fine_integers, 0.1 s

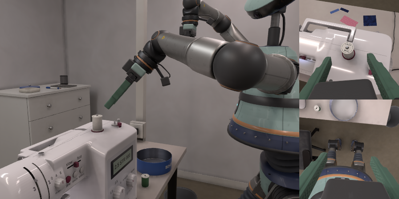R 347 -15 492, 0 0 -100, 0 -100 0, 80. L 491 369 363, 61 22 -76, 33 -94 -1, 66. Camera 145 942 488, 36 -92 -17, -93 -37 1
34715,-1492,49232,-31413,-1,-6,8000,49147,36941,36279,-28024,-4678,-10236,6581

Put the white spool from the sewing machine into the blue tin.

34739,-1480,49229,-31415,-6,-9,8000,50566,37713,34181,-28033,-4697,-10194,5081
